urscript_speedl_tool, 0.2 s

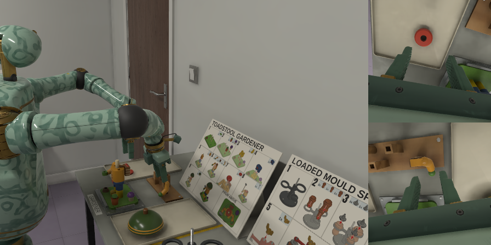R -76 553 1160, 15 97 19, 55 7 -83, 34. L -230 549 1371, 2 100 0, 49 -1 -87, 60. Base. Camera 654, 0 29 96, 100 -1 0

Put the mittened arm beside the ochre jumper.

speedl(in_tool([0.011, -0.014, 0.046, 0.06, -0.01, -0.09]), a=5) # right
rq_move(176) # right
speedl(in_tool([0.018, -0.050, 0.148, 0.02, -0.07, -0.03]), a=5) # left
rq_move(117) # left
set_base([0.000, 0.000, 0.00])
